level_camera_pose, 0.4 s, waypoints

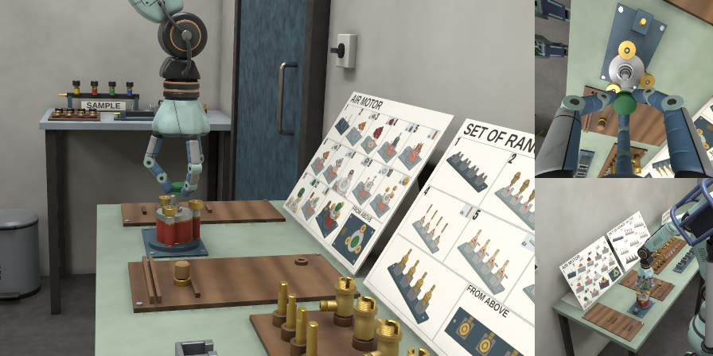R -137 253 1051, 1 100 -1, 100 -1 7, 26, tips 0 -20 145, 19 10 145, -18 11 145. Base. Camera 364, 1 22 98, 100 -4 0
R466563513501600499600499507026t500500500i500500500m500500500 B500500500

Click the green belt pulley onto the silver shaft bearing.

R461565520500600500600500508011t500511495i484491492m516491491
